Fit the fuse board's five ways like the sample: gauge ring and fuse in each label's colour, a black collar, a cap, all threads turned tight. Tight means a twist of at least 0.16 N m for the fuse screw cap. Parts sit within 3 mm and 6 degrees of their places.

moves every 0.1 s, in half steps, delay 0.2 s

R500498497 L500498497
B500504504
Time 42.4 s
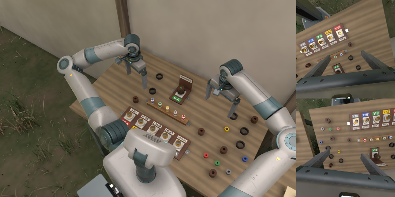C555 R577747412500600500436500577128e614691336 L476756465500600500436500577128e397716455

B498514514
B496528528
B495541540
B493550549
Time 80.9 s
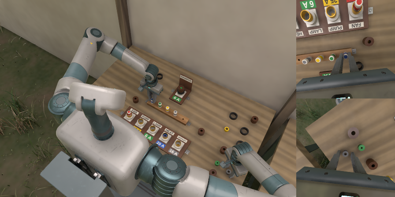C555 R594815355500600500473500596044e611709281 L496809467500600500418500557020e424701488

hold
R498498499500500500476
hold
R494484501
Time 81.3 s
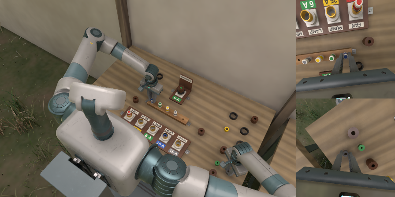C555 R594815355500600500473500596024e611709281 L496809467500600500418500557019e424701488

R489462504
R465440518
R432432538e514492541
R399438561e522504583
R375454575e526518619
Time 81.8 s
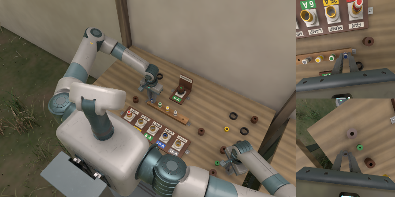C555 R592811356500600500473500596024e611708281 L496809467500600500418500557019e424701488

R365470582e523528645
R358480584e516536665
R357484586e506540677
R354484586e493542687
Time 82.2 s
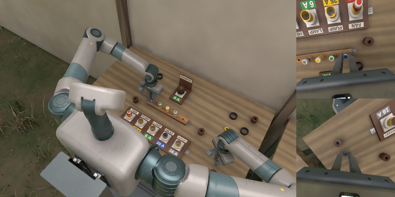C555 R575803366501600500473500596024e614709296 L496809466500600500418500557019e424701488

R355484585e479540692
R355484585
R366486578
R383488568
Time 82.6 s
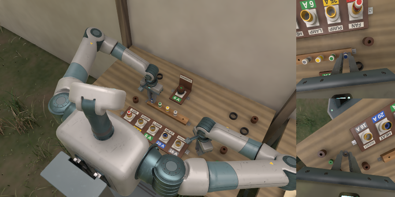C555 R553801380500600500473500596024e614716325 L496809467500600500418500557019e424701488

R411494552
R443504531
R469512514
R486514505
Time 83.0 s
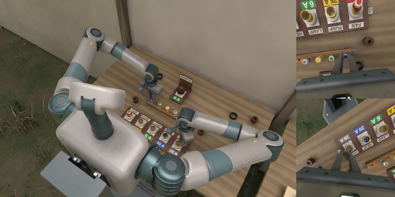C555 R534799392500600500473500596024e607721351 L496809467500600500418500557019e424701488

R494512501
hold
hold
hold
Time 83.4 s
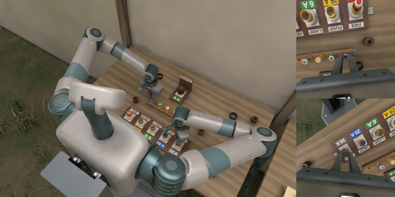C555 R530801393500600500473500596024e604724355 L496809467500600500418500557019e424701488

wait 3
R500500497
hold
hold
R500498497
hold
hold
R501500498
R501504498
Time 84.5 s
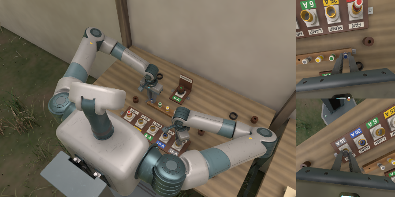C555 R531802393500600500473500596024e605724354 L496809467500600500418500557019e424701488

R501506498
R500508497
R498510499e500500500
R498512499
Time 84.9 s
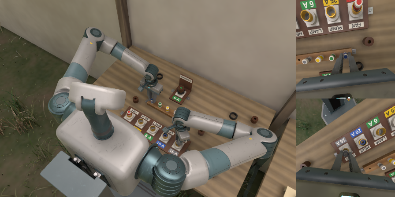C555 R531803393500600500473500596024e605725354 L496809467500600500418500557019e424701488

hold
hold
hold
hold
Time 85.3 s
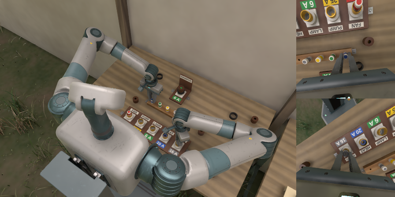C555 R531804393500600500473500596024e605725354 L496809467500600500418500557019e424701488

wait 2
R498498499
R498492499
R497492500
R496492502
R496496502
R497500500
R498506499
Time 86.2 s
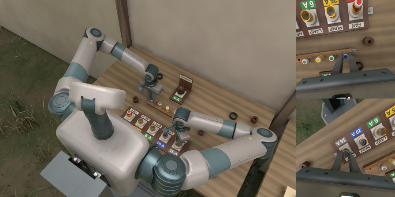C555 R531803393500600500473500596024e605724354 L496809467500600500418500557019e424701488

R498508499
R498508499
hold
hold
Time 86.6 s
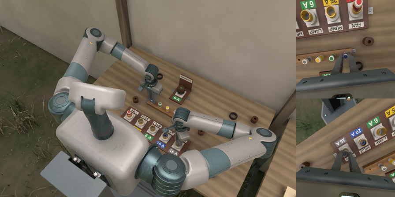C555 R531804393500600500473500596024e604725354 L496809467500600500418500557019e424701488

hold
hold
R498502499
R498508499
hold
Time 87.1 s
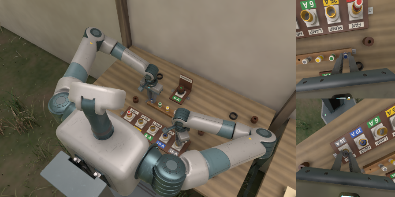C555 R531805393500600500473500596024e604725354 L496809467500600500418500557019e424701488

R498506499500500500514
hold
hold
hold
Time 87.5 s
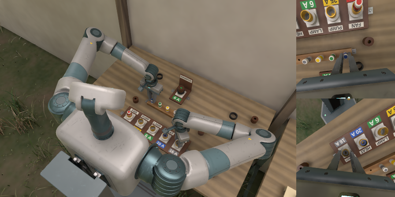C555 R531806394500600500473500596038e604726354 L496809467500600500418500557019e424701488

R498496499 L497494498
R500476497 L498474496
R505456494500500500506 L499450489
R530452481 L510438457
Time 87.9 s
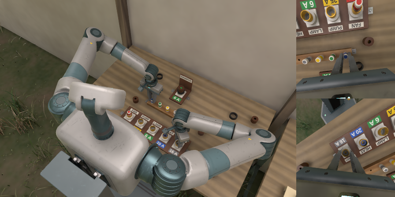C555 R531806394500600500473500596038e604726354 L496809466500600500418500557019e424701488

R561464464e538458426 L521440418e542468495
R597484444e549456379 L535454377e575478488
R624500432e551454344 L543464351e600488479
R639512423 L545476335e619498471
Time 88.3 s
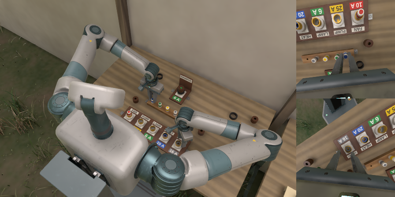C555 R535800392500600500473500596044e607722349 L497801462500600500418500557019e425697488

R644516420 L548480329
R644518420 L546482328
R640518422 L543484331
R625516431 L540484346
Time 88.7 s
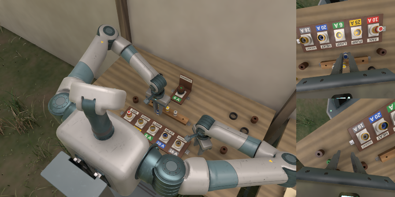C555 R558801379499600500473500596044e614715323 L505796435500600501418499557019e443695485

R604514442 L534488366
R569516460 L523496406
R540518478 L512506443
R517518491 L504514472e525510484
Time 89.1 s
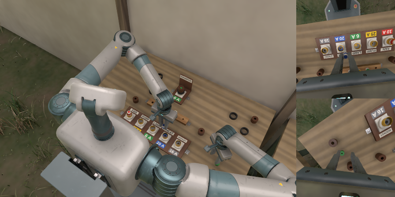C555 R578804368499600500473500596044e615710299 L512794411500600501418499557019e463697476

R505514497e500500503 L499514489e511510493
L498510496e505506497
R498504499
hold
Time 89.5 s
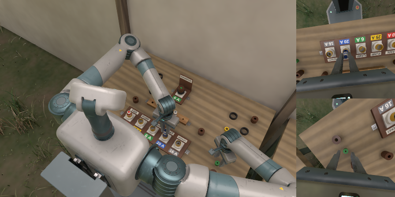C555 R581807367500600500473500596044e614710294 L513796406500600500418500557019e469700472

hold
hold
hold
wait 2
R496496499
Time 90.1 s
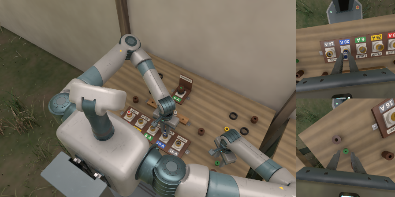C555 R582808367500600500473500596044e614710295 L513797405500600500418500557019e469700472

R494496501
hold
hold
hold
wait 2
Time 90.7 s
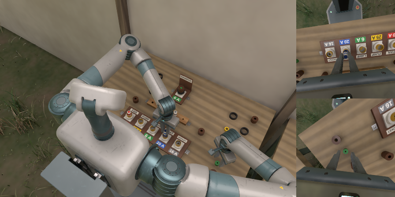C555 R581808367500600500473500596044e614710295 L513797405500600500418500557019e469700472

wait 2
R498512499 L494504501
R498528499 L494510501
R497538498 L493516499
R497540500 L496520499
R496530499 L496520499
R497518500 L496518499
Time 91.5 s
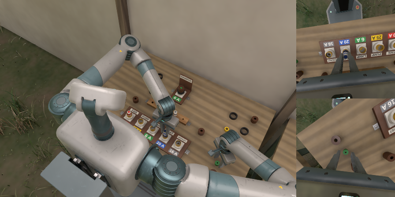C555 R581810367500600500473500596044e614711296 L513798406500600500418500557019e469701472

hold
hold
hold
hold
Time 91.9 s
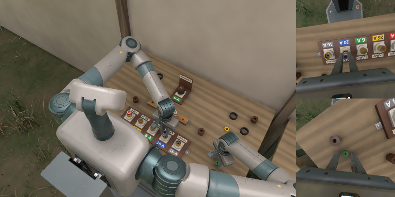C555 R581815367500600500473500596044e614713297 L513801406500600500418500557019e469704472

R498498499500500500460 L498510499
R498498499500500500460 L498520499
R498498499500500500461 L497520500
R496498499 L497514500500500500513
hold
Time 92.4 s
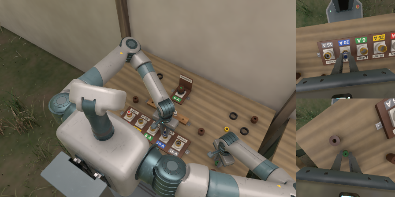C555 R581815367500600500473500596025e614713297 L513802406500600500418500557019e469705472

hold
L498500499
L498496499
L498472499
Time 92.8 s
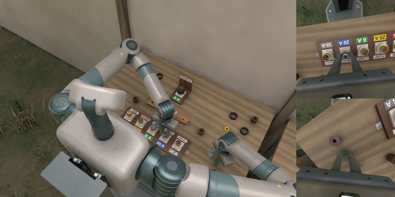C555 R581815367500600500473500596024e614713297 L513805406500600500418500557032e469706472

R497494500 L498448503
R493472502 L496440528500494500500e479448517
R484446508 L494450556500486500532
R455424525 L492472601500478500500
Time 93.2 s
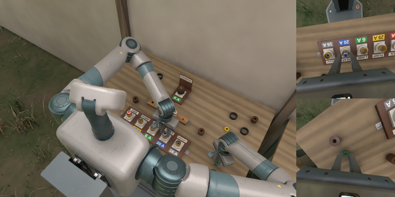C555 R581815367500600500473500596024e614713297 L513800406500600500418500557032e469704472

R421416545 L491488638500474500500
R390430566500498500500e509500619 L490502665500470500500
R370448579 L490508678500468500500
R358466584500498500500 L491510681500464500500e398494540
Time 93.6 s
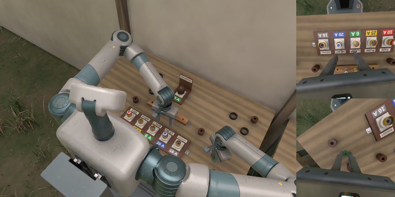C555 R576806370500600500473500596024e615711300 L513796418500600500413500549064e460698478

R352474585500498500500 L491510681501462498500e407498531
R351478584 L490508678501460498500e420500524
R349478585500498500500 L490508678501460498500e432506518
R349480585 L489510679503460500500e447514512
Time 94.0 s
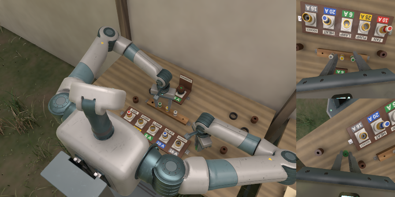C555 R552799384500600500472500596024e614714325 L512797450500600499404500530064e443697484

R348480587502496501500 L489512679503460500500e460516509
R351480587 L489512679503460500500e471518505
R349482585 L490512678501460498500e490526503
R352482585 L493508677501462498500e501526498
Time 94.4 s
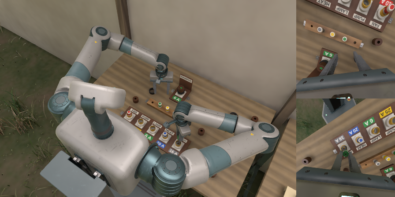C555 R532796397500600500471501596024e605718356 L511799475500600499401500511064e433698487

R355490582500498500500 L493510675501464498500e519534495
R373510571 L491514661503466500500e533534490
R400528556 L492518636503468500500
R437540535502498501500 L497524594503472500500
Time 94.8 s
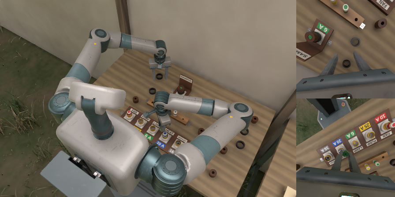C555 R506794412500600500470501595024e588721382 L509801506500600499401500487064e431702487

R468540515 L499528553503476500500
R489532504 L501526521
R498522499 L502520504
R500512497 L500512500
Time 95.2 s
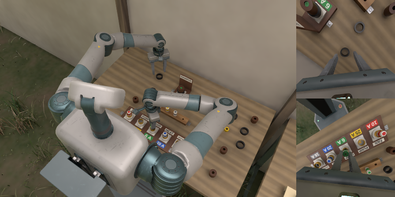C555 R496799418500600499469501595024e576726392 L508805522500600499404500473064e436707486

R500506497
hold
hold
hold
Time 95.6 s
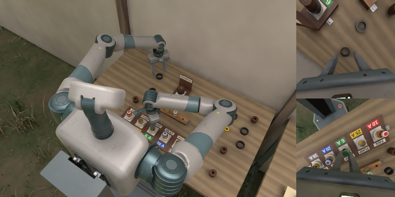C555 R495802418500600500469500595024e575728392 L508808523500600500405500470064e437709485

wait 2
R501498496 L501496496
R504498495 L502496494
hold
L502496494
hold
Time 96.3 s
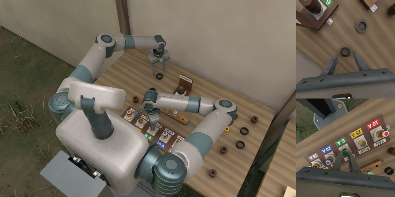C555 R496802418500600500469500595024e576728392 L508808522500600500404500470064e437709485

hold
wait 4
L501514496
R501502498 L501532496
R501504498 L501546493
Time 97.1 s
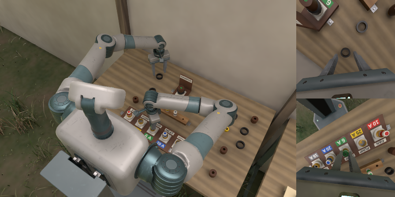C555 R496802418500600500469500595024e576728391 L509808522500600500404500470064e437709485

R501508498 L499548494
R500510497 L501536496
R501510496 L500522497
R501508496
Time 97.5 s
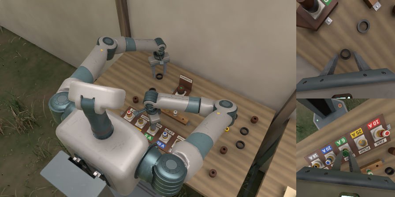C555 R496803418500600500469500595024e576729391 L509814522500600500405500470064e439713484

hold
L500498497
hold
hold
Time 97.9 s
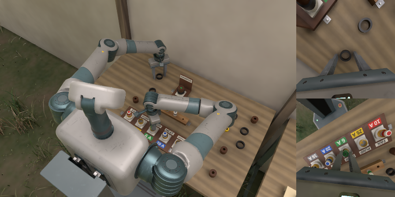C555 R496804418500600500469500595024e576730391 L509817522500600500404500470064e440715484

R500504497 L500498497500498500460
R500508497 L500498497500498500460
R500510497 L500498497500500500460
R498506499500500500514 L501496496500500500490
L501496496502500501490
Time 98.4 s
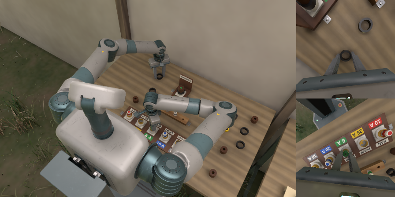C555 R496805418500600500469500595024e576730391 L509817522500600500405500470046e440715483

R500500497 L500496497502500501490
hold
R502494497 L498498496500500500500
R502472497
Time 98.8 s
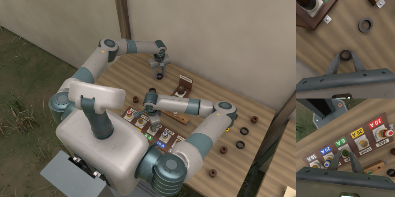C555 R496806418500600500469500595038e575731391 L509817522500600500405500470046e440715483

R510448500500500500527e515464504
R543438506e538450487
R586446514e566444461
R629468520e588450429
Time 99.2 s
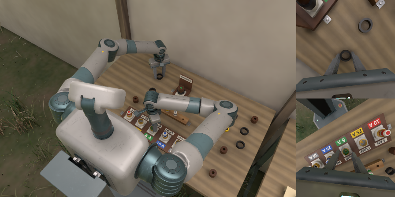C555 R497803418500600500469500595052e576729391 L509817522500600500405500470046e440715483

R658488525e597458408
R673502526
R677508530
R679510528
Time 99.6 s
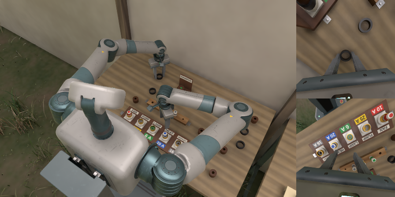C555 R516797422500600499469500595065e588721383 L509817522500600500405500470046e440716483

R679512528
R679512528
R679512528e540484430
R679512531e532480443
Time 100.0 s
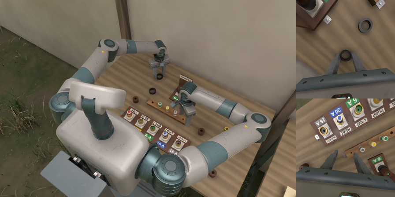C555 R541798426499600499469500595065e600717367 L509817522500600500405500470046e440716484

R679512531
R679512531
R680512529
R677512530
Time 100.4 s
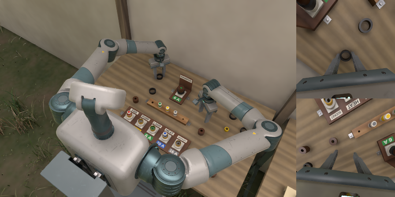C555 R573801432499600499469500595065e606714357 L509817522500600500405500470046e440716483

R676512528
R663510526
R640510523e485504529
R600512518502500497500
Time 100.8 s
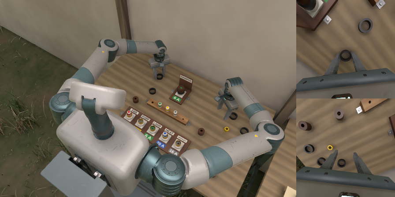C555 R598803436499600499469501595065e607714354 L509817522500600500405500470046e440716484

R563516511
R531516506
R512516501
hold
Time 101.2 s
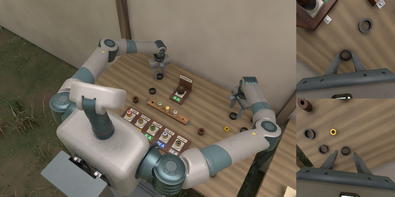C555 R618806439499600500469500595065e606715357 L509817522500600500405500470046e439715484

hold
R496500499
hold
hold
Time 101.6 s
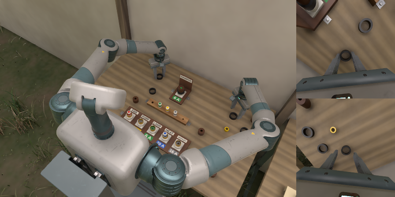C555 R619808439500600500469500595065e605716358 L509817522500600500405500470046e440716484

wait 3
L497498500
R496498499
L496498499
hold
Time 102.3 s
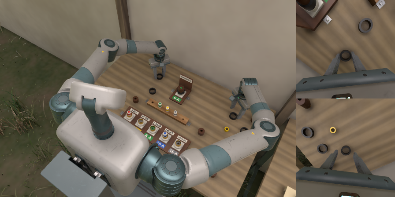C555 R618808439500600500469500595065e605716358 L509817522500600500405500470046e440716484

hold
hold
R496514499
R493532499
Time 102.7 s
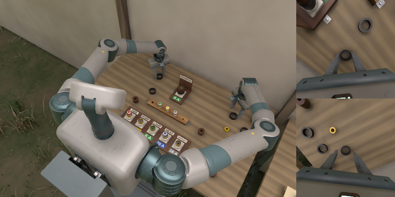C555 R618808440500600500469500595065e605716358 L509817522500600500405500470046e439716484

R493546499
R494548498 L498498499
R497536498
R498522496
